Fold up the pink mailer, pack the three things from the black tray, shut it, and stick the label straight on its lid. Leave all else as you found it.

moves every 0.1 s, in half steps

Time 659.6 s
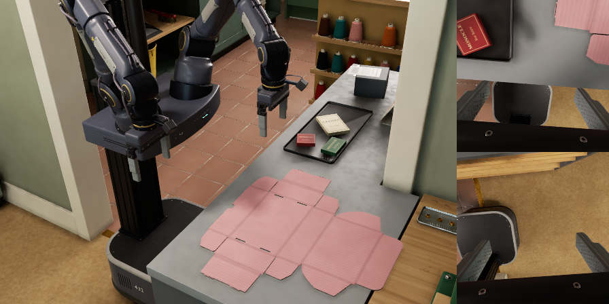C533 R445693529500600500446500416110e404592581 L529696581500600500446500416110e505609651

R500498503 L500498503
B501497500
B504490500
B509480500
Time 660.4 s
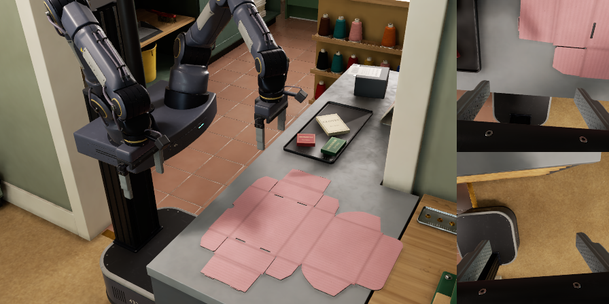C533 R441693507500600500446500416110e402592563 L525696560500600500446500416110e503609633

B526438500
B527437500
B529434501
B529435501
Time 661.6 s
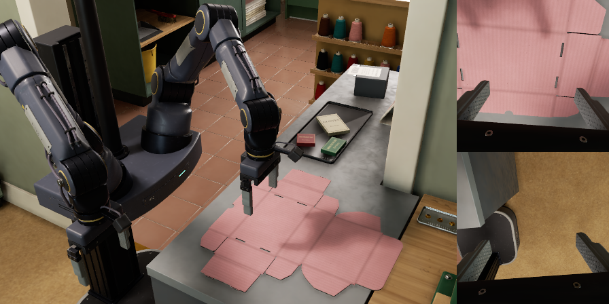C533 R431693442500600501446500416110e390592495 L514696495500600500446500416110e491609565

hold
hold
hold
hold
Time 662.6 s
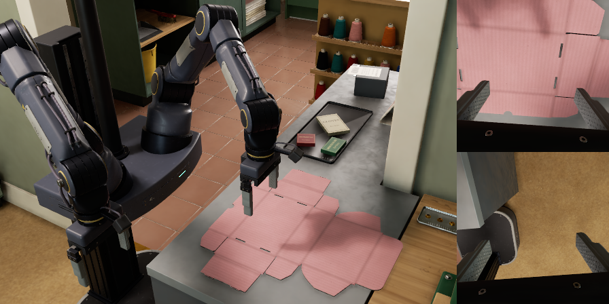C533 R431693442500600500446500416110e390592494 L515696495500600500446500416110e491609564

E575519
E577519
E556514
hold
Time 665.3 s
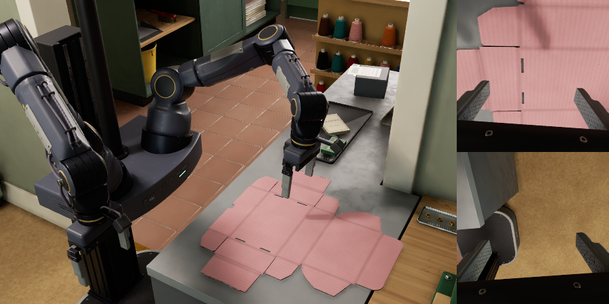C533 R431693442500600500446500416110e390592494 L541704520492600500441495419110e530637595

L555482541491492494500e522538557
L545484537494492494500e515530545
L537486531494492494500e511524536
L526490522495494496500e506514525
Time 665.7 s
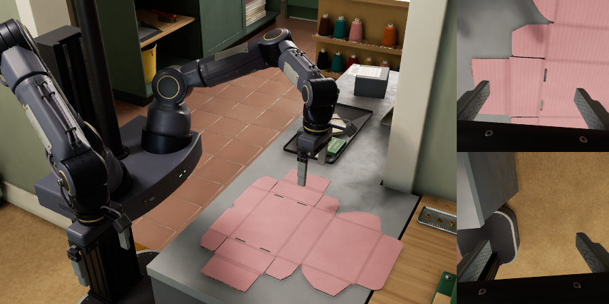C533 R431693442500600500446500416110e390592494 L550701527495600495445493417110e533643605

L512494511e503508512
hold
hold
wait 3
L497498502
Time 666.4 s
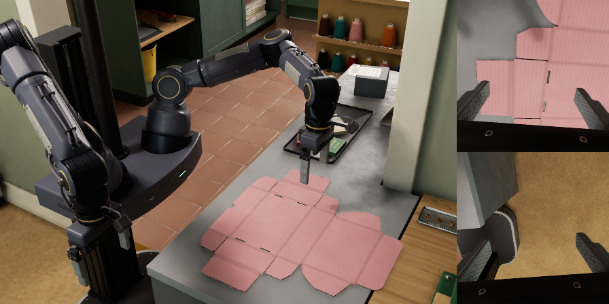C533 R431693442500600500446500416110e390592494 L551701528496600494446493416110e534644607

hold
hold
L498498501
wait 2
R503500501
R513500501499496503500
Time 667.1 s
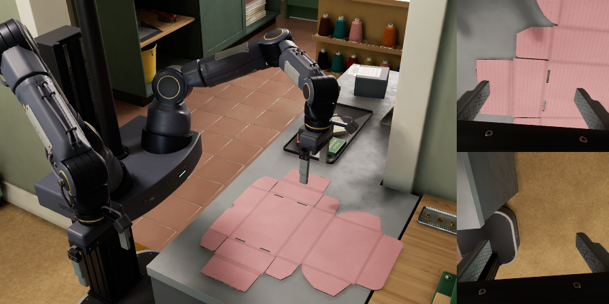C533 R432693442500600500446500416110e390592493 L551700528496600494446493416110e534644607

R524502501500494507500
R535506503499492510500
R548508505499490513500e533512467
R558510508499486513500e538518459
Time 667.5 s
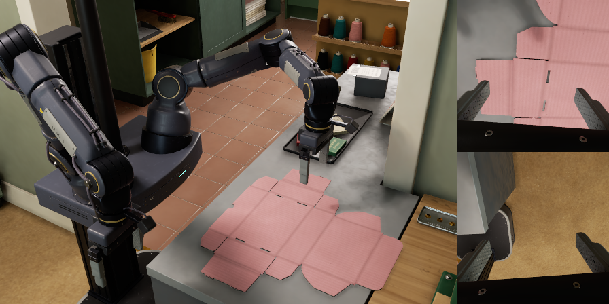C533 R440695442492600499452496412110e395594489 L551700528496600494446493416110e534644607

R570514509499486513500e545524452
R582516516497486514500e553528449
R592518521496486512500e556534447
R601520528495486508500e560542445
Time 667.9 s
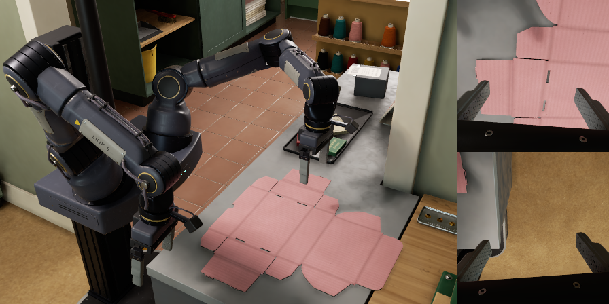C533 R457698445483598496462490408110e405599479 L551700528496600494446493416110e534644607

R605520534496486505500e560548442
R607518541497490499500e559554443
R607516545498494497500e557562444
R608514549500496493500e555570445
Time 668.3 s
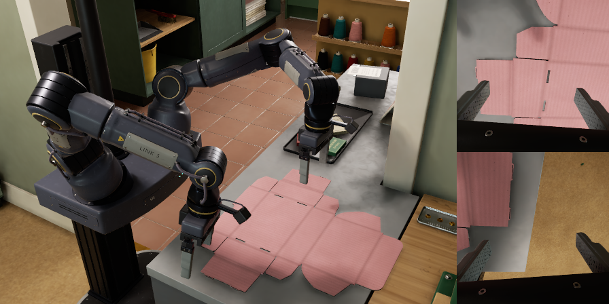C533 R480702454483598493468488406110e417610468 L551700528496600494446493416110e534644607

R601508549501500490500e550572449
R591502546501506487500e545572455
R585498543505510485500e541574460 L498498501
R575496540506514484500e537574465
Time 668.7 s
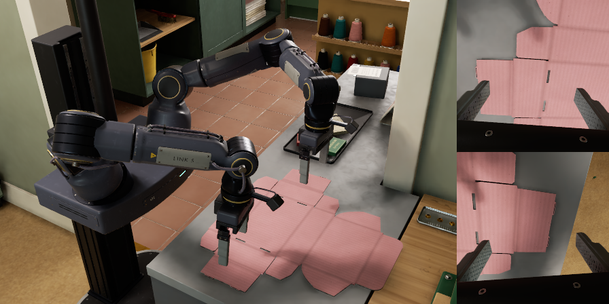C533 R499703463491600496463493408110e427624458 L551700528496600494446493416110e534644607

R564494533507516486500e531568471
R554492525509516487500e525564477
R545492518509516487500e520558480
R535492513508516490500e516550485
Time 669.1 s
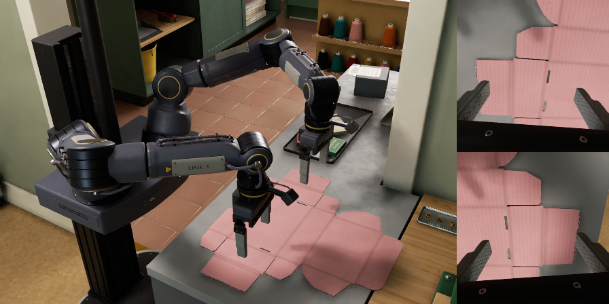C533 R510701468500600502452502412110e432637453 L551700528496600494446493416110e534644607

R524494508507514493500e514540489
R516496506506510494500e509532492
R509496506502506496500e507520496
R504496502
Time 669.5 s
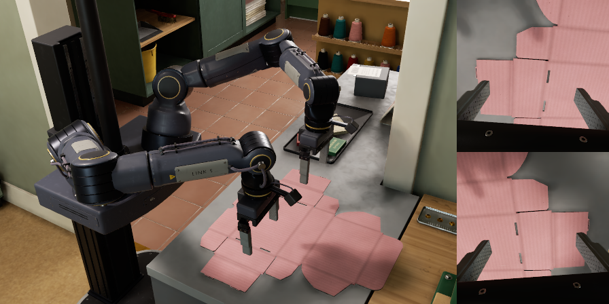C533 R513700468504600505446507416110e434644451 L551700528496600494446493416110e534644607

hold
hold
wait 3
R497498502
hold
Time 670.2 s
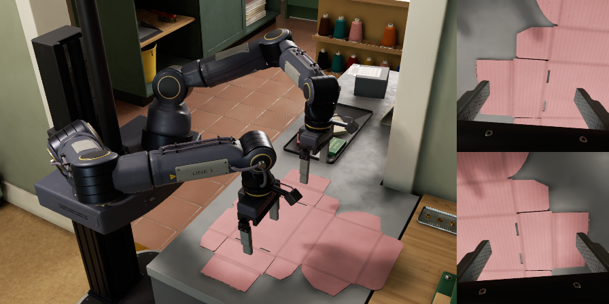C533 R513700469504600505446507416110e434644451 L551700528496600494446493416110e534644607

R497498502
hold
hold
R516516487502500499460 L519518493500500500460
R535536473502500499460 L539536482500500500460
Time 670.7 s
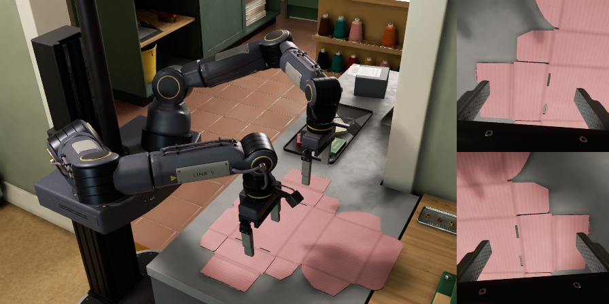C533 R515702467504600506446507416110e434644452 L554703527496600494446493416110e534644606

R540554467501500502460 L547554477500500500460
R535558473500500500460 L540558481499498498460
R519562485499500498462e522544500 L522562490501498497465e510542482
R507566493 L509566496
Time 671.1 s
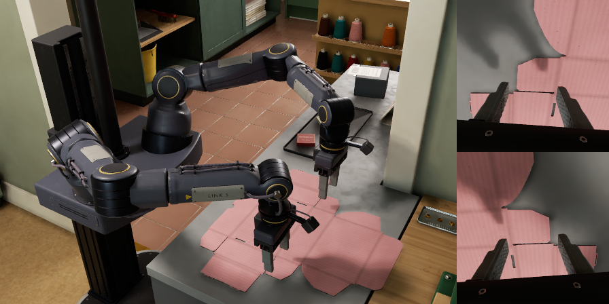C533 R522715462504600506446507416057e441652453 L561715523496600495447493416055e536652600

R499556498 L501556502
R500538500 L499538503
R498518501 L498516501
hold
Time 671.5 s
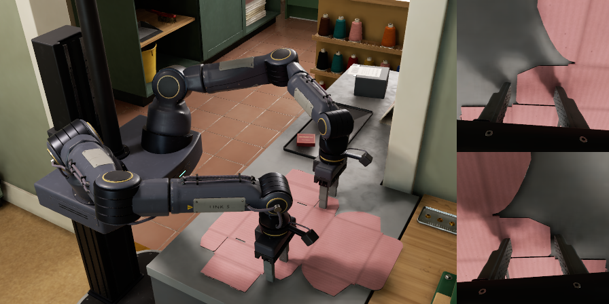C533 R522722462504600506446507416055e441656452 L561722523497600495447494416055e536656600

R498502501
L498502501
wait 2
R502502506 L494500494
R505500511 L492500491
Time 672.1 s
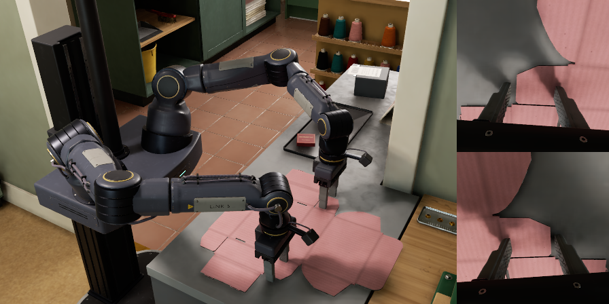C533 R522722462504600505446506416056e442656452 L561722523497600495447494416056e536656599

R505500511 L491500489
R504498509 L495498496
R502488506505500497500 L496486498495500503500
R500474504510500494490 L496472498490500506490
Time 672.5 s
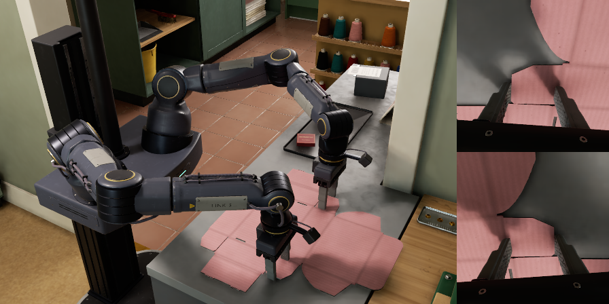C533 R523721463504600507446508416055e442656452 L560721522496600494447492416056e536656599

R500458504520500487500 L495458496479500511500e504506528
R500450507529500482500 L494450494469500518500
R505446516539500475500e460524475 L491448489460500526500
R513446525547500470500e465540475 L484446479453500530500
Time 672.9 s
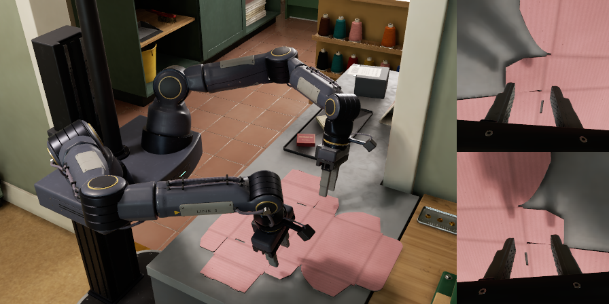C533 R524711465518594529449534421045e436657449 L559711520482594471450466421045e537657607

R518452529550500468500e469554477 L480452472450500532500
R521460532549500469500 L477460467451500531500
R522470538545500471500 L475472464455500529500
R523482540540502474500e491538494 L473482462461500525500e501566509
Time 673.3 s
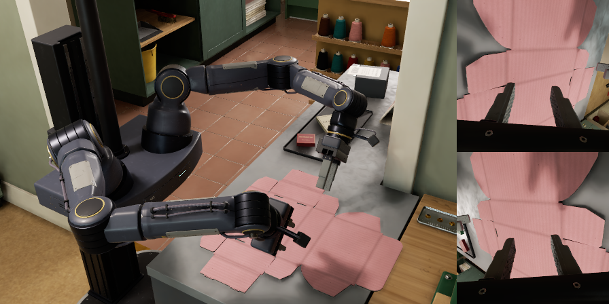C533 R528704472536574557460568438045e430668445 L554704513464574443460433438045e538667614

R523500540525500484500 L473500462475500516500
R520516535510500494500e514544507 L476516466e500526488
R517530534498500501500 L478528469501500497500e500512478
R515538526488500508500 L482538476511500491500e502500470
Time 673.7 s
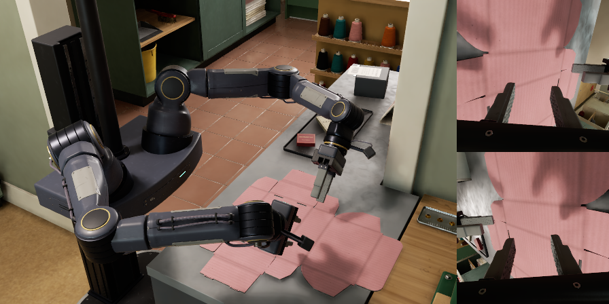C533 R533708479539569561462572442045e431675446 L550708506462569439463428442045e538674613

R510538520482500509500 L486540483517500489500e502494466
R506538513480500513495 L492538491520500487495
R502532506480500513500 L495532496520500487500
R498528501483500511500 L498528501517500489500
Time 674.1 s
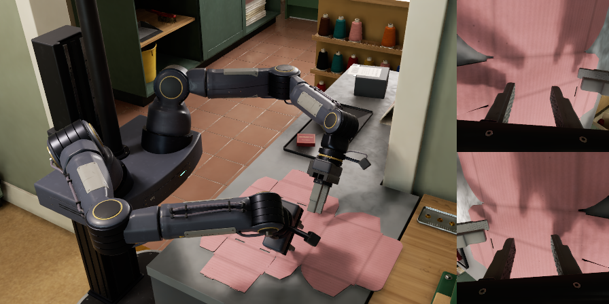C533 R534716481532580551457561433044e436671448 L549716504468580449457440433045e538672607

R497516499490500506500 L498516501510500494500
R497502499493500504505 L499502503507500496510
R493478493485500507500 L504476509513500491505
R485460481474500515510e518446512 L510458520525500484510
